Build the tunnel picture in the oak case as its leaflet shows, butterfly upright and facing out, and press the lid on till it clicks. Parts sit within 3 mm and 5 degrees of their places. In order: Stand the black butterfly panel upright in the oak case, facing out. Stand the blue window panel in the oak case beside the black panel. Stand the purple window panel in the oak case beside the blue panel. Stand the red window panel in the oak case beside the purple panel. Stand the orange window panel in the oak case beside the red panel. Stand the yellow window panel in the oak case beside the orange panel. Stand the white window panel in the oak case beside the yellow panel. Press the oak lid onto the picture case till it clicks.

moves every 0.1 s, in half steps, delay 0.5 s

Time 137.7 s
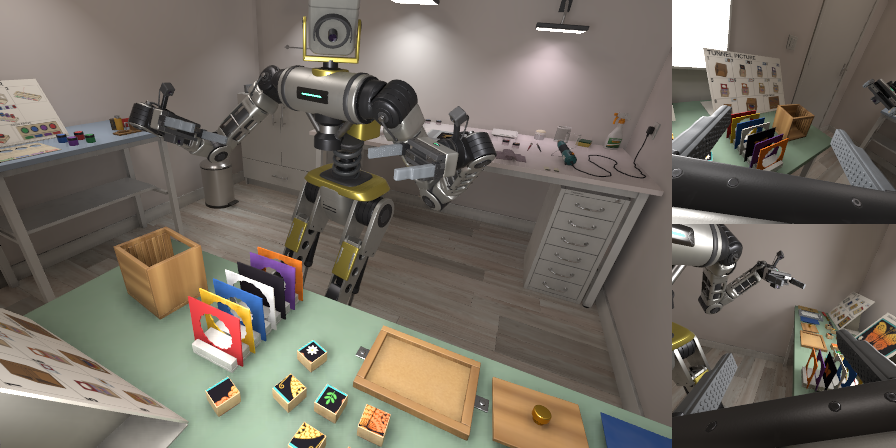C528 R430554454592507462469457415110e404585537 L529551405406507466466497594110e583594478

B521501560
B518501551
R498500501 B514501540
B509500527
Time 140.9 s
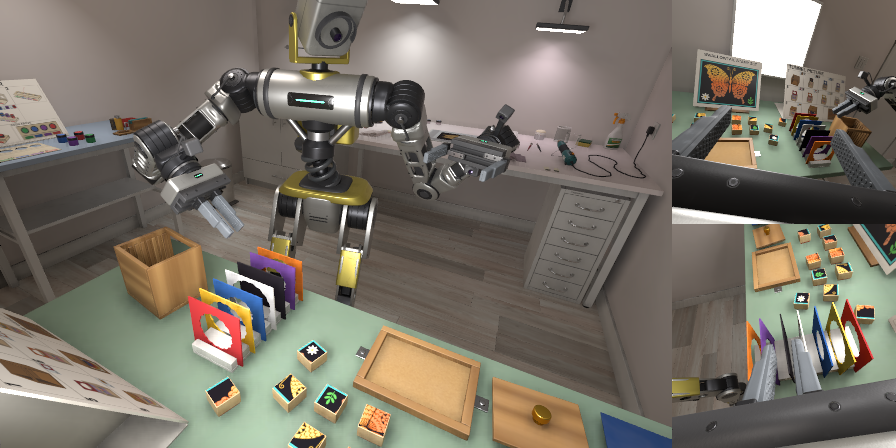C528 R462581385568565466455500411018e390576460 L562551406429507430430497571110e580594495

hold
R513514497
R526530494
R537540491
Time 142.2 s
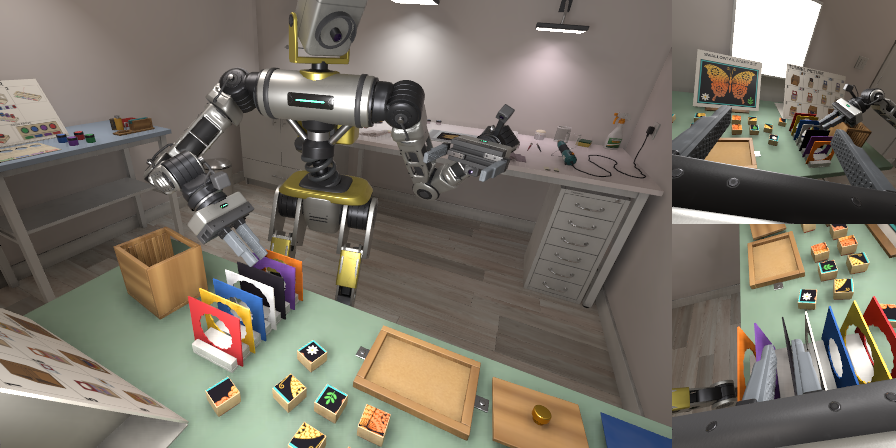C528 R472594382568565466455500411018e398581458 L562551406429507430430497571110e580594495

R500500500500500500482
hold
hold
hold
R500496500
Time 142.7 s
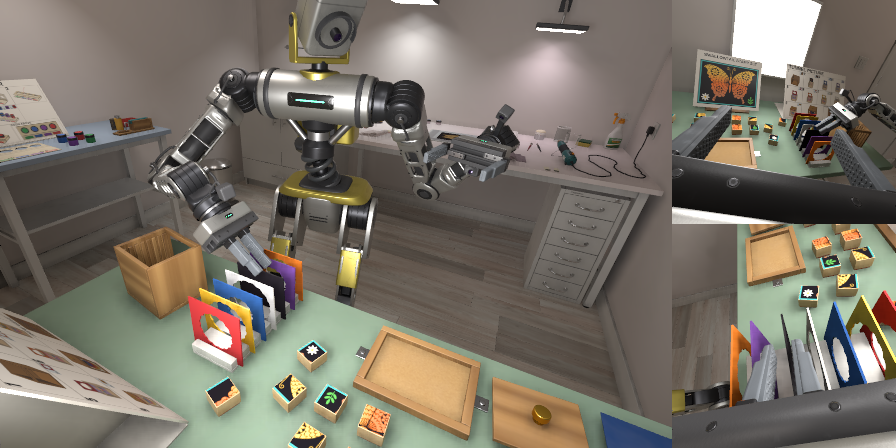C528 R474598381568565466455500411018e399583458 L562551406429507430430497571110e580594495

R500478500
R500456500
R500432500
R500414500
R500402500e500466464
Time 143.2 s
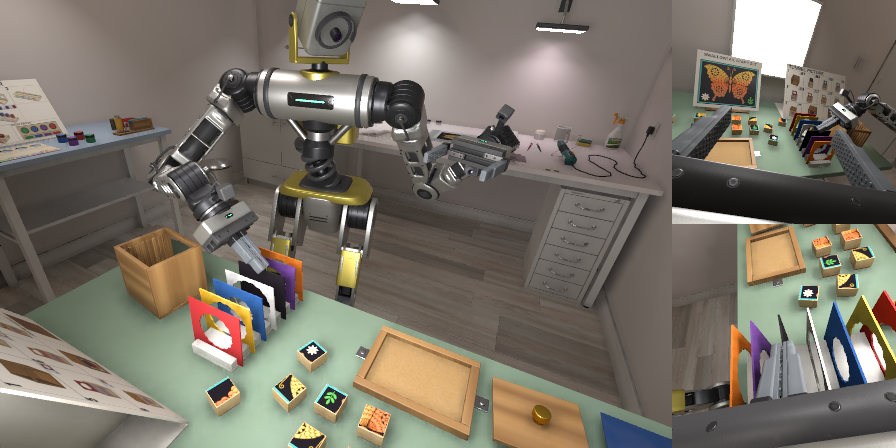C528 R474598381568565466455500411001e399583458 L562551406429507430430497571110e580594495

R498402501
R483408501500502500500
R463420504501504502500
R434454507501504502500
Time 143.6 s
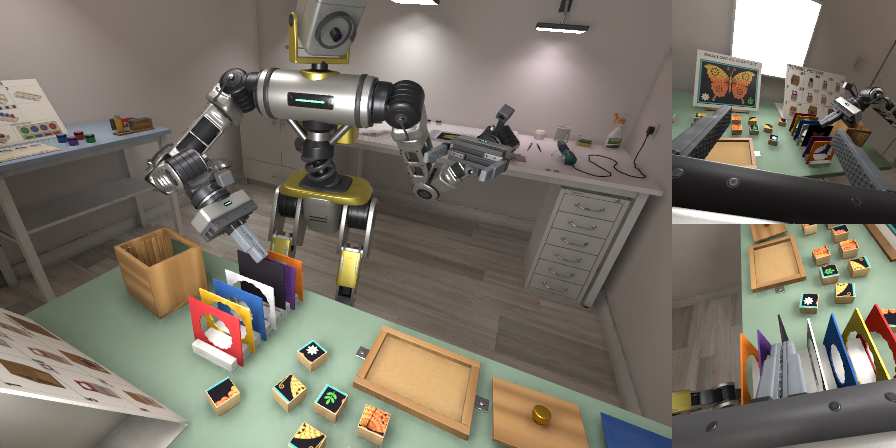C528 R474589381568565466455500411001e398580455 L562551406429507430430497571110e580594495

R409486508501506502500
R398504510501508502500
R398504510502508503500
R398504510502508503500
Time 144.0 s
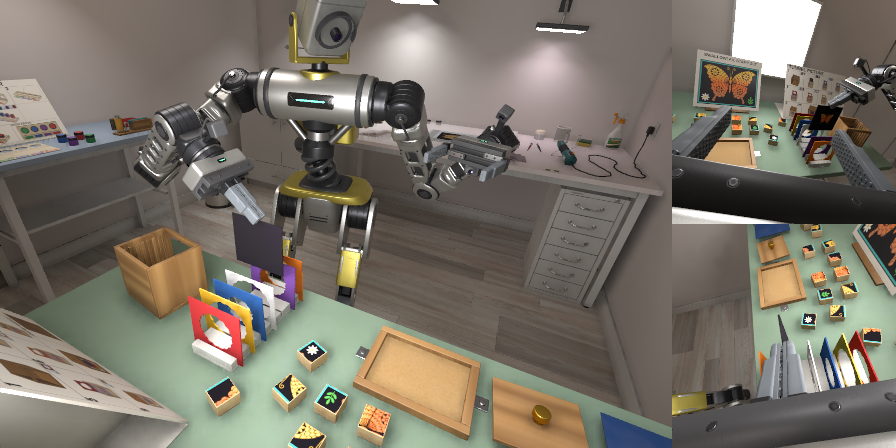C528 R472569381567565465454500411001e398572448 L562551406429507430430497571110e580594495

R398506510502508503500e466494547
R398506510502506503500e472494542
R401504510501506502500
R405504509501508502500
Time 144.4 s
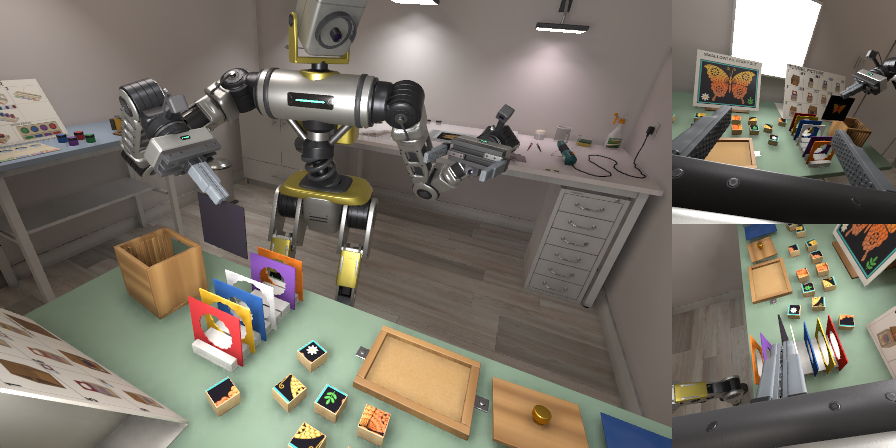C528 R455563383565567463450500413001e389567454 L562551406429507430430497571110e580594495

R417506508502508503500
R444512504
R470516501500502503500
R489514499
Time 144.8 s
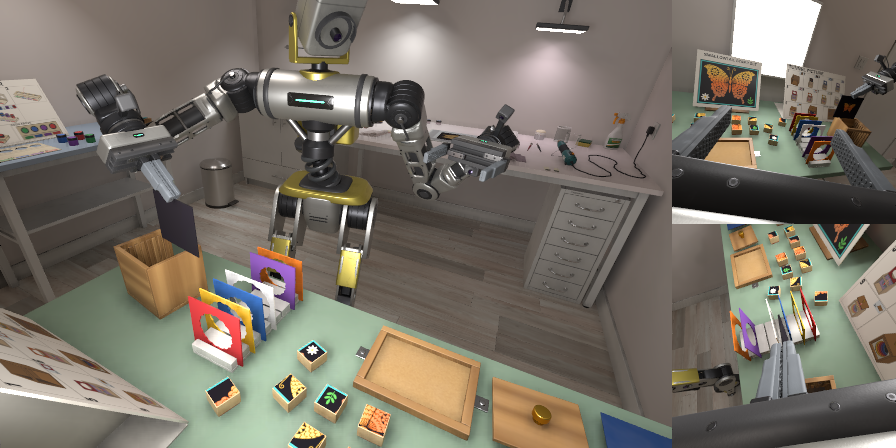C528 R433564385561569460445500416001e381566464 L562551406429507430430497571110e580594495

hold
R500500500
hold
hold
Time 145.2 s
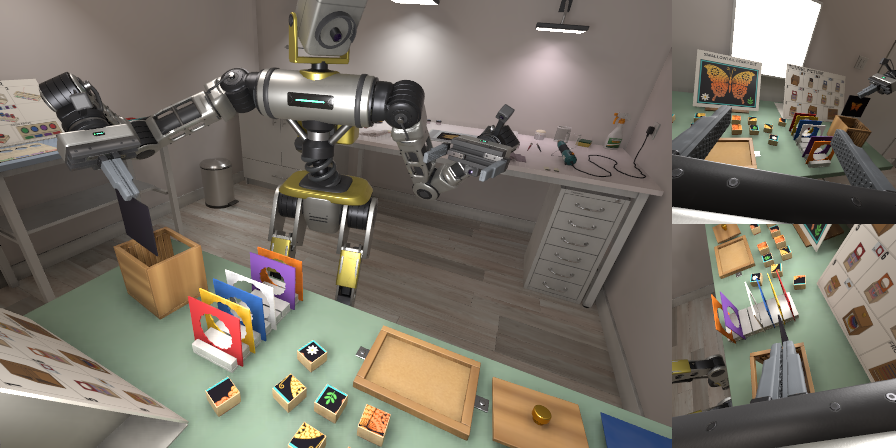C528 R416566386558570458442500419001e377563471 L562551406429507430430497571110e580594495

R500500500
R502502499
R503506498
R505510496
R505512496
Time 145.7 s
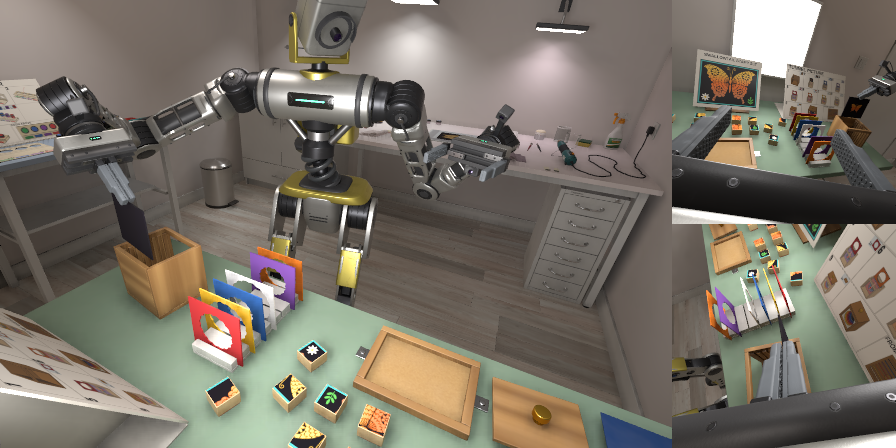C528 R415567386558570458441500419001e376564472 L562551406429507430430497571110e580594495

R505510496
R503510498
R502512499
R500512500499498498500
R498510501
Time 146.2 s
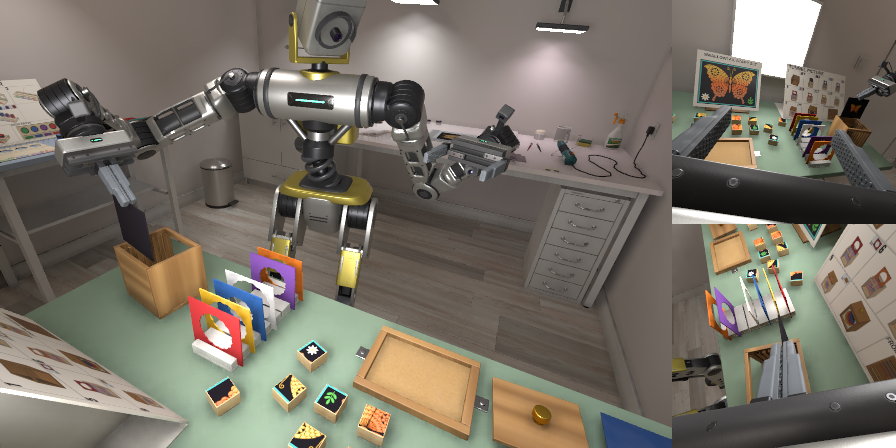C528 R415568386558570458441500419001e377564472 L562551406429507430430497571110e580594495

R497510502498500497500
R497510502
hold
R500502500
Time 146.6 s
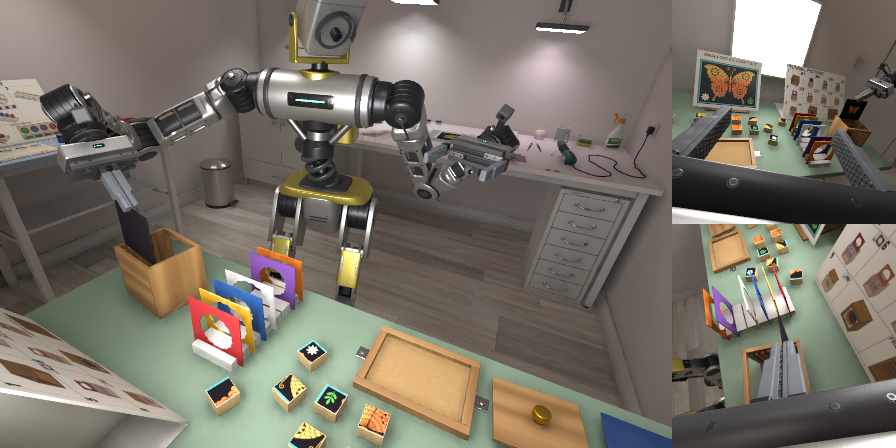C528 R416571385557570458441500419001e377565472 L562551406429507430430497571110e580594495

hold
hold
R497510502499500496500
R495522504497500492500
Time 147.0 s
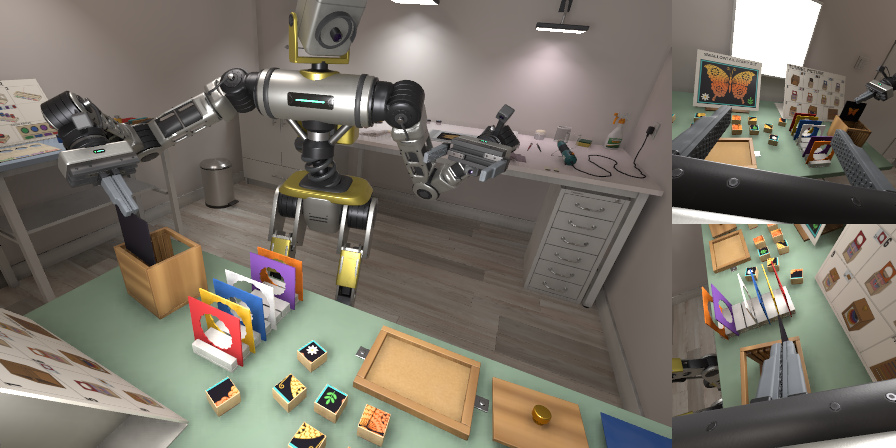C528 R415573386559569457442500419001e377566474 L562551406429507430430497571110e580594495

R497536502
R498544501498500497500
R500556500
R500564500
R500562500
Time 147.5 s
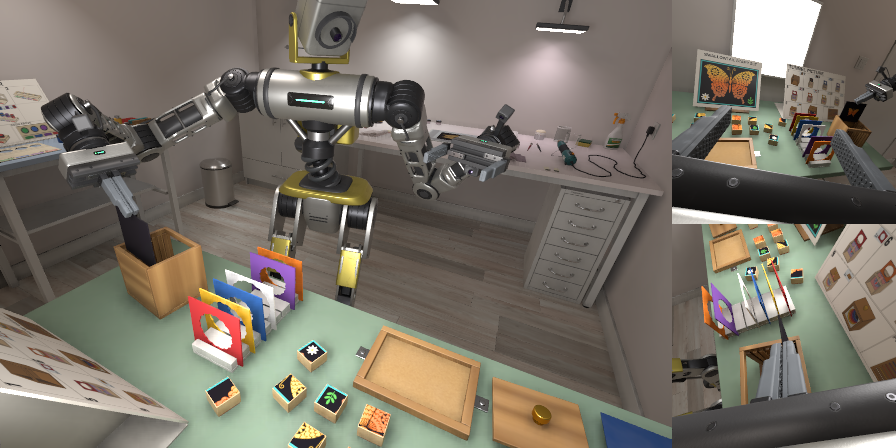C528 R415575386560567457442500419001e377568476 L562551406429507430430497571110e580594495

R500552500
R500540500
R500530500
R500518500
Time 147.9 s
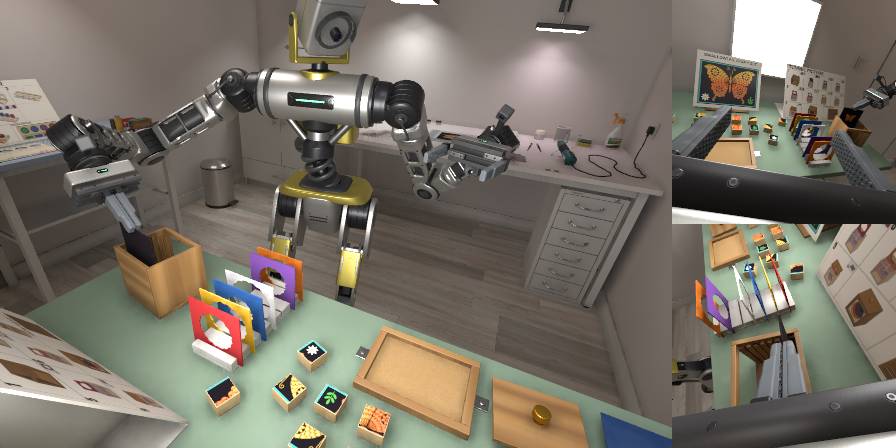C528 R414583386562565456442500419001e378571479 L562551406429507430430497571110e580594495

hold
hold
hold
R500498500500500500510
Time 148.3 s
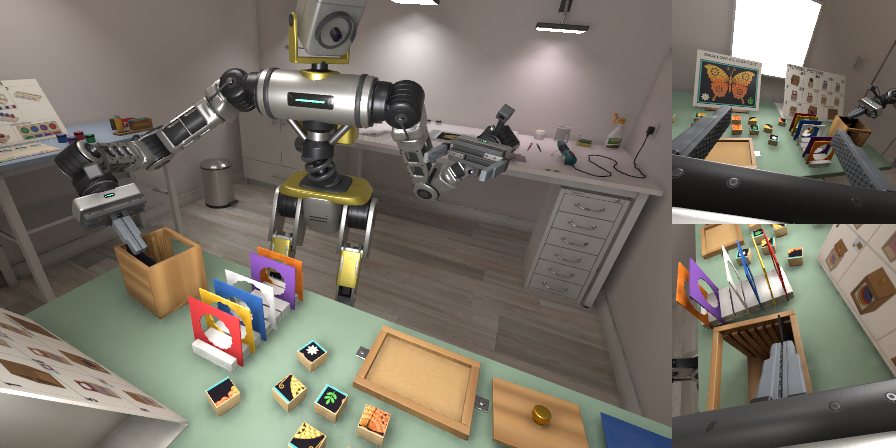C528 R414594386562565456442500419001e380574481 L562551406429507430430497571110e580594495

R500498500500500500506
R500488500
R501470502
R518460496
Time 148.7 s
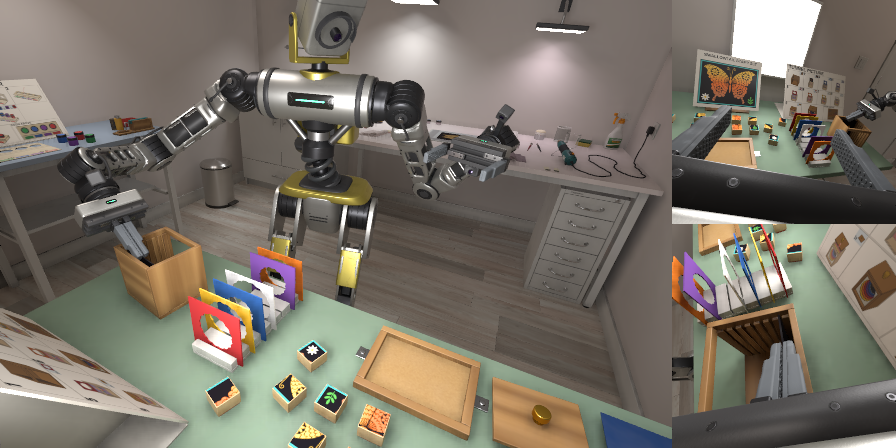C528 R414597386562565456442500419001e380575481 L562551406429507430430497571110e580594495

R547464485500496500500
R571478474500494500500e522512454
R585492468499492498500
R591500466499492498500
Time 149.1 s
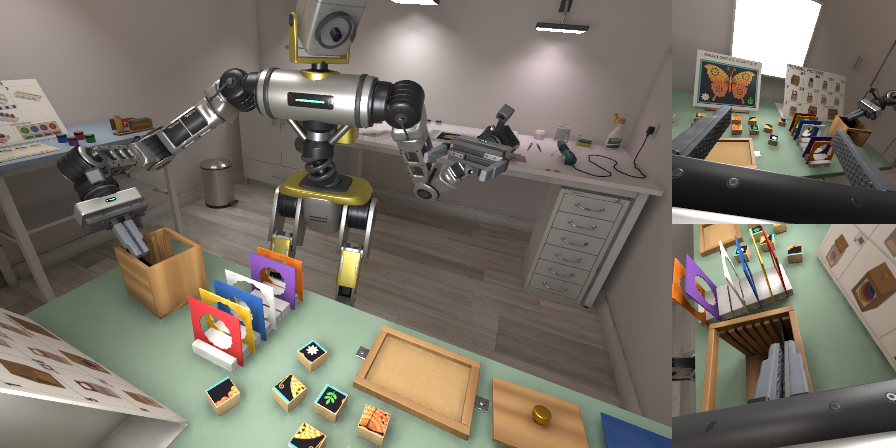C528 R414595386562565456442500419004e380575481 L562551406429507430430497571110e580594495

R592502465499492498500
R592504465499492498500
R591504463499492498500
R588502466499492498500
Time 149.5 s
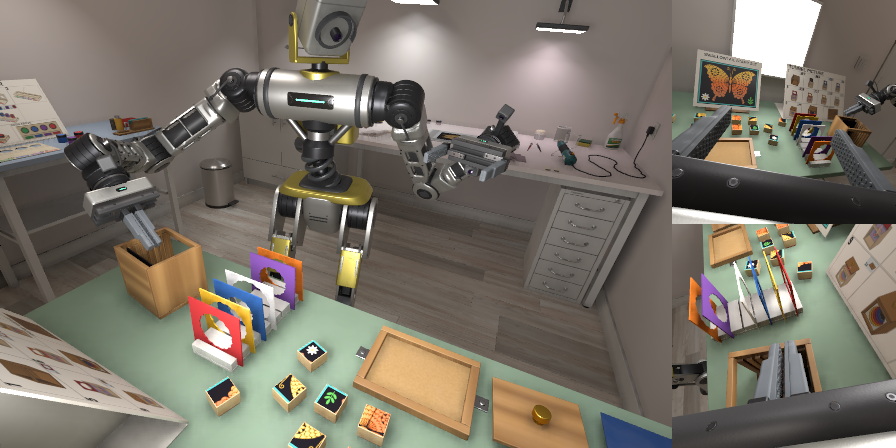C528 R425589383563565458444500417004e381574476 L562551406429507430430497571110e580594495

R582502468499492498500
R567504475499494498500
R548506483
R525504490500498500500
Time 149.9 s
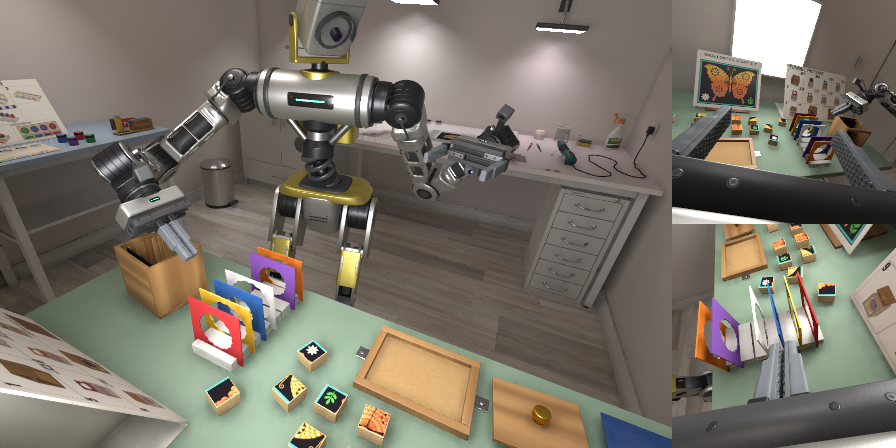C528 R445589376566564461449500414004e389577464 L562551406429507430430497571110e580594495

R510502497
hold
hold
hold
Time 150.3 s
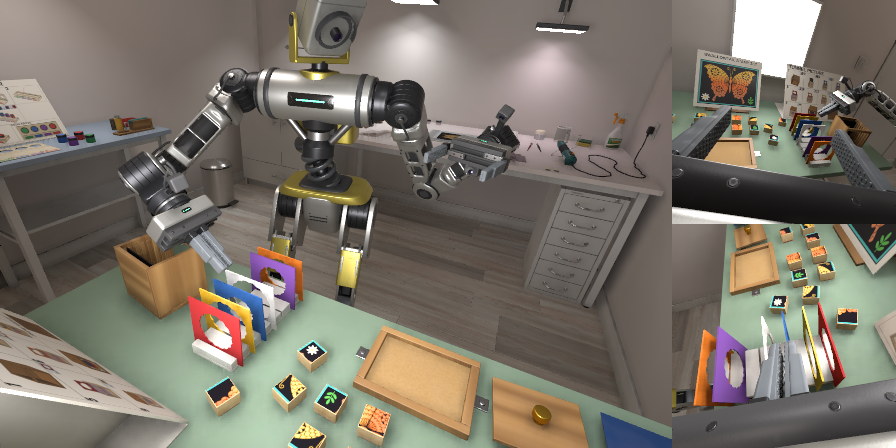C528 R462590369569563465454500411004e400578453 L562551406429507430430497571110e580594495

R505510496500500500514
R512520493
R515526493
R512524496
R508522497
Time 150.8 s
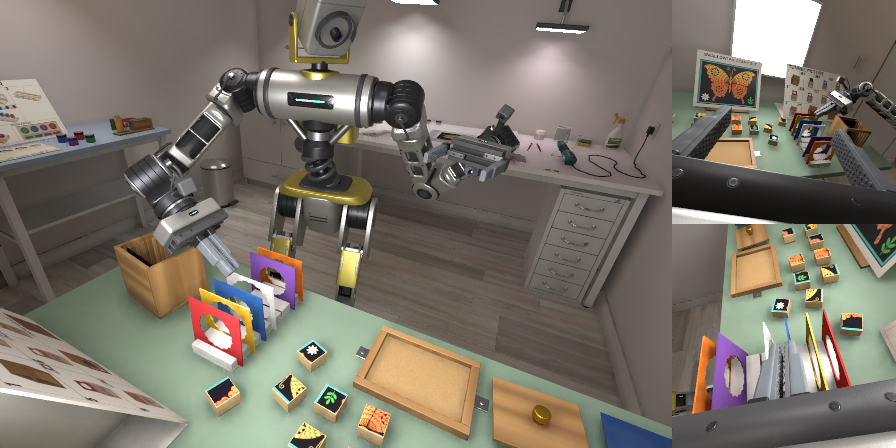C528 R464591369569563465455500411004e401578452 L562551406429507430430497571110e580594495

R506518498
R502512499
hold
hold
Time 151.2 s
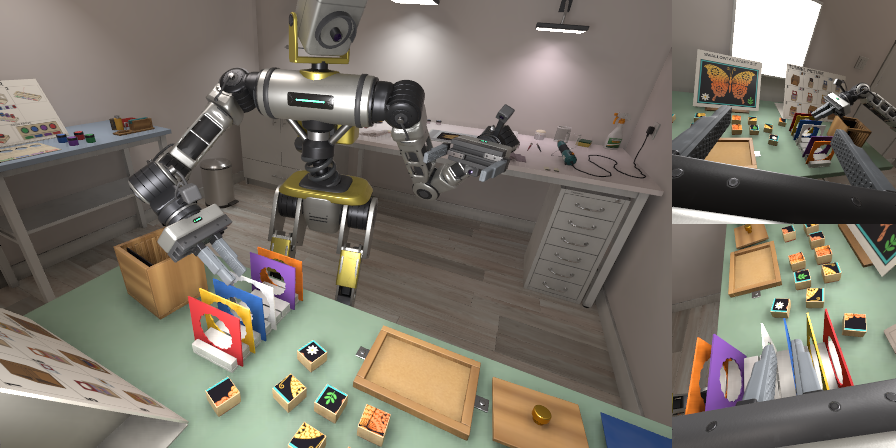C528 R466594368569563465455500411018e402579451 L562551406429507430430497571110e580594495

hold
R500498500499500498482
hold
R500500500
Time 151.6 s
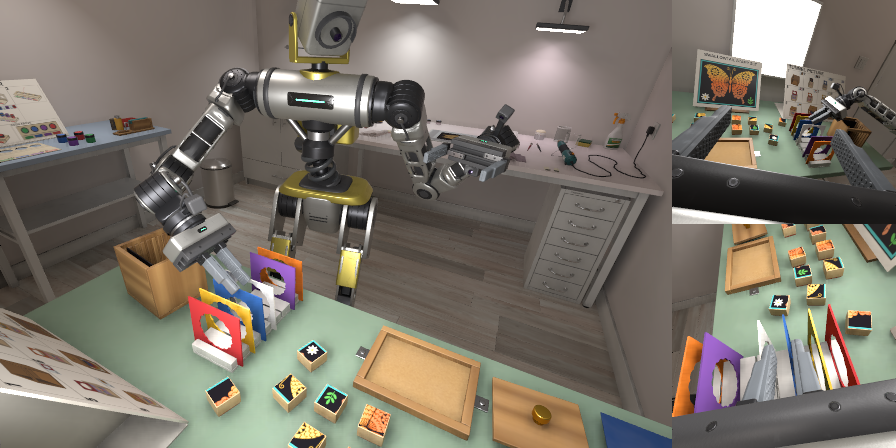C528 R467598367569563465455500411018e404581452 L562551406429507430430497571110e580594495

hold
R500488500e503502498
R500466500
R500440500
R500414500
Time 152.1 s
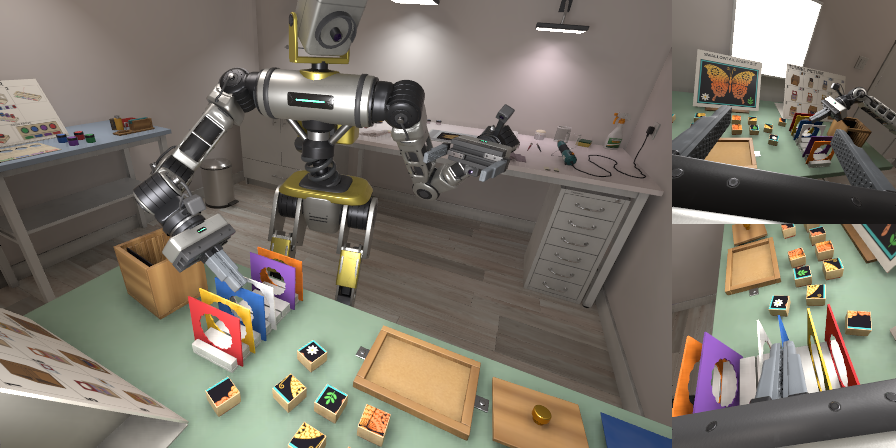C528 R467598367569563465455500411002e403581452 L562551406429507430430497571110e580594495

R500400500
R500394500
R487404506501502502500
R462420517501504502500
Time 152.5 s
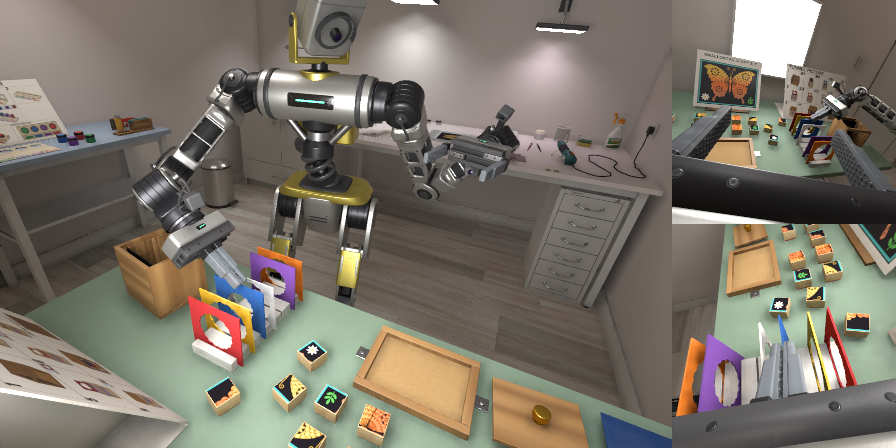C528 R467595367569563465455500411002e404580451 L562551406429507430430497571110e580594495

R436448528501506502500e464484519
R415480537501506502500
R404502543502508503500
R400508544502508503500
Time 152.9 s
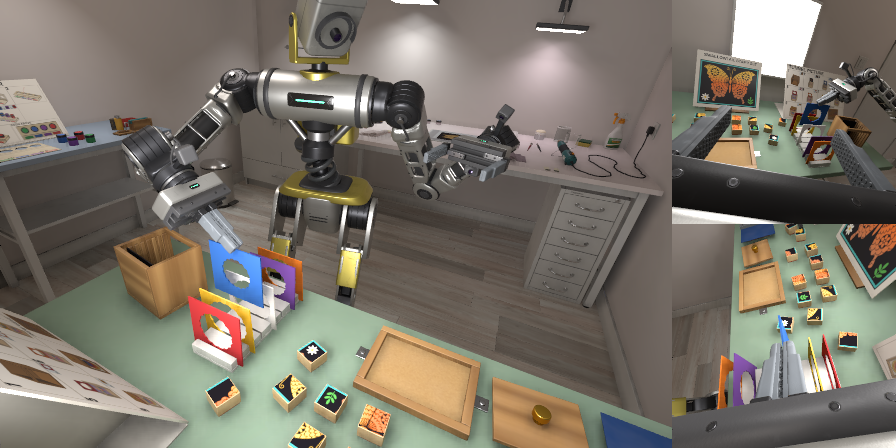C528 R466575367569563465455500411002e401572445 L562551406429507430430497571110e580594495

R401506543502508503500
R401506543502508503500
R406506542502508503500
R411504540502508503500
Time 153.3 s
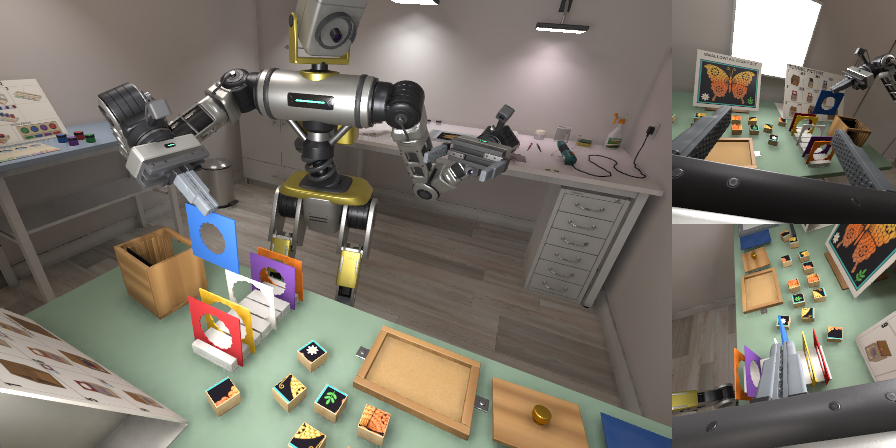C528 R454563373567564462451500413002e394568449 L562551406429507430430497571110e580594495

R430508530e479496547
R457516519501504502500e491504530
R479518509
hold
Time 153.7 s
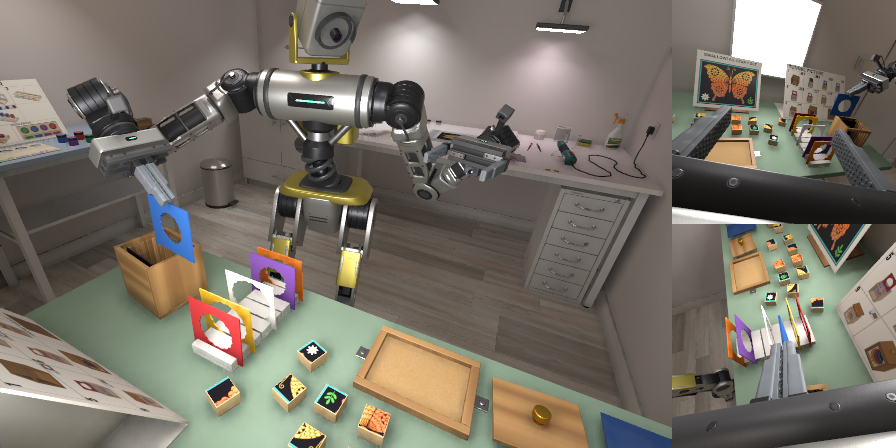C528 R430564383562566459445500417002e380567466 L562551406429507430430497571110e580594495

hold
hold
R499502498
R499508498
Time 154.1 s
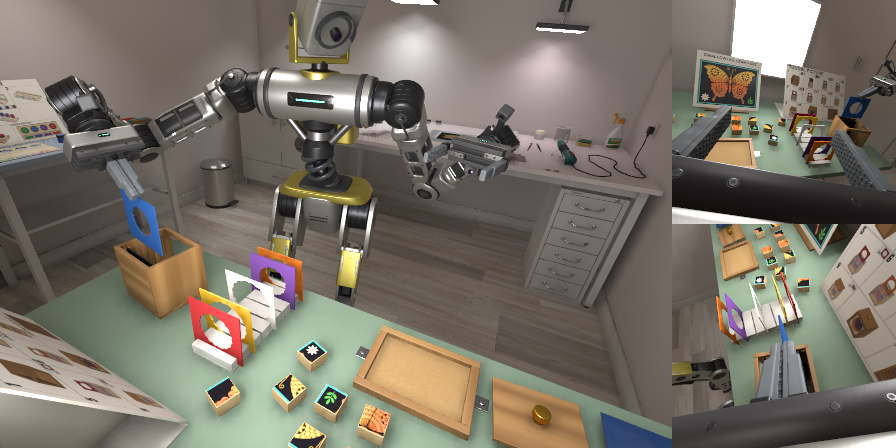C528 R418566388560567457442500419002e377566473 L562551406429507430430497571110e580594495

R502512499
R502512499
R503510498
R502512499
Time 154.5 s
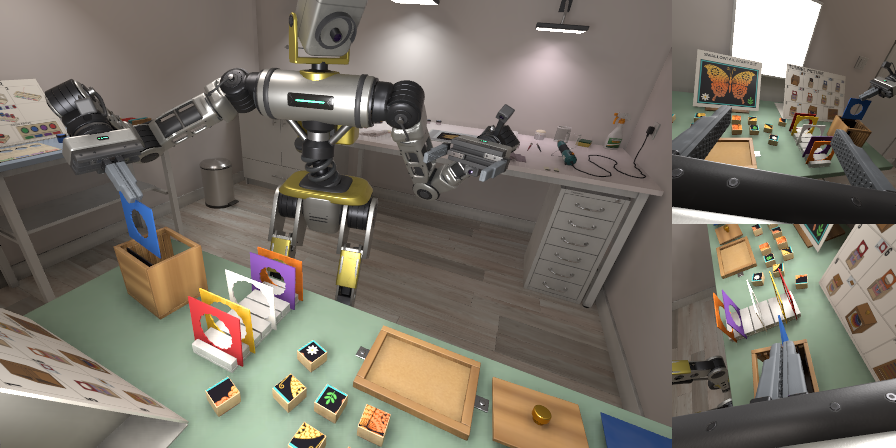C528 R417567389560568457441500419002e377567474 L562551406429507430430497571110e580594495

R500512500
R498512501
R497510502
R497510502499500498500
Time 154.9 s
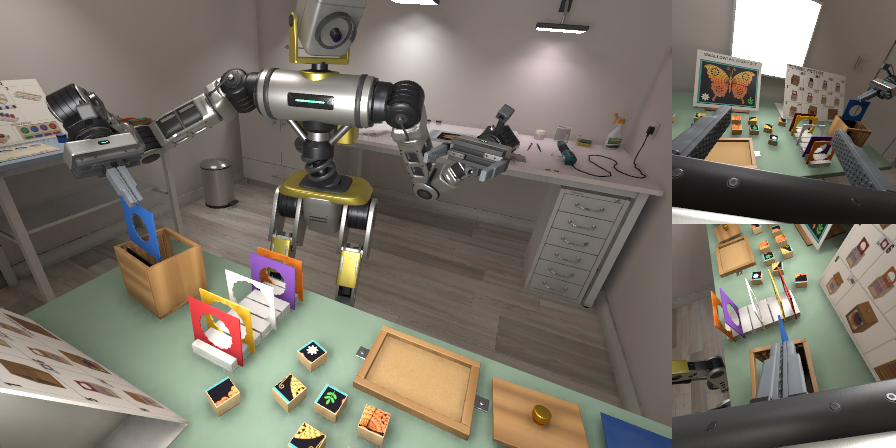C528 R417570388560568457441500419002e377568474 L562551406429507430430497571110e580594495

R497508502
R497504502
R498502501
hold
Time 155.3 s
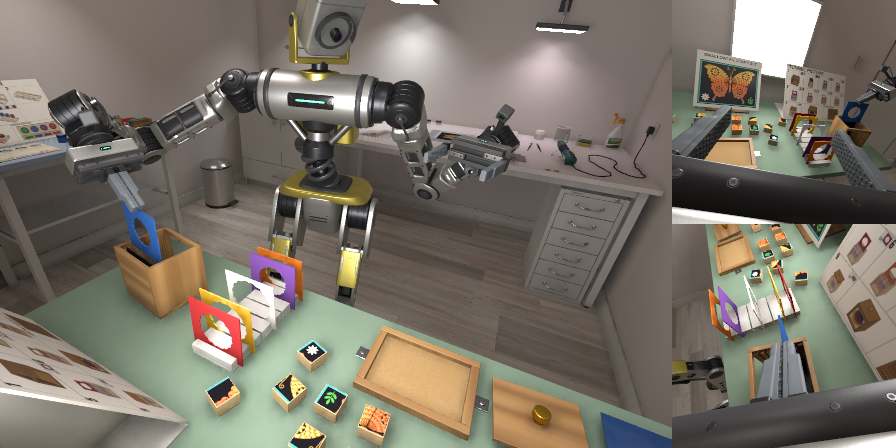C528 R417572388560567457441500419002e378569476 L562551406429507430430497571110e580594495

hold
R497510502498500497500
R495522504496500495500
R497532502496500495500
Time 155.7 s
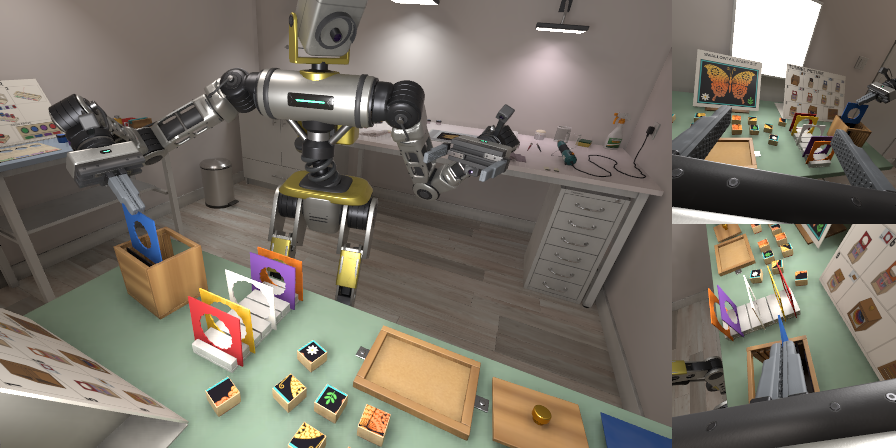C528 R417573388561566456441500419002e378569477 L562551406429507430430497571110e580594495

R498540501
R500552500
R499560498
R500558500
R500548500
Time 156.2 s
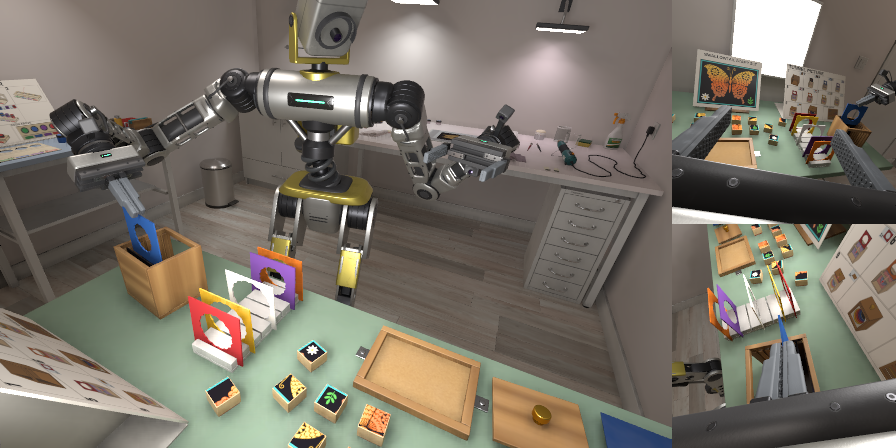C528 R416575389562564455441500419002e378571479 L562551406429507430430497571110e580594495

R500538500
R500528500
R501516502
hold
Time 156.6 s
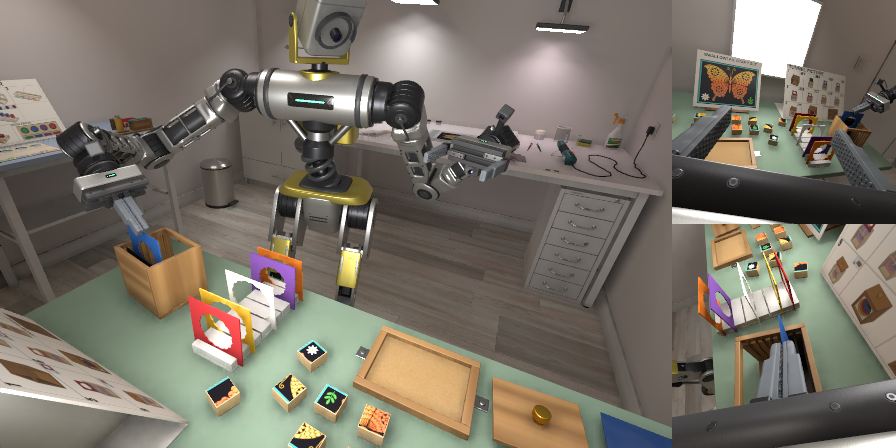C528 R416586389563564455441500419002e379574482 L562551406429507430430497571110e580594495

R500500500
hold
R500500500500500500517
hold
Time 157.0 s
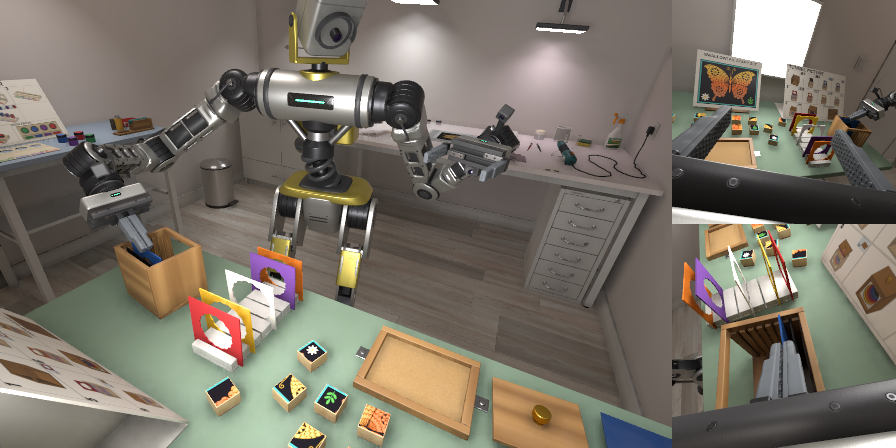C528 R416595389563564455441500419002e381577484 L562551406429507430430497571110e580594495

hold
hold
R500496500
R503478500
R513462500
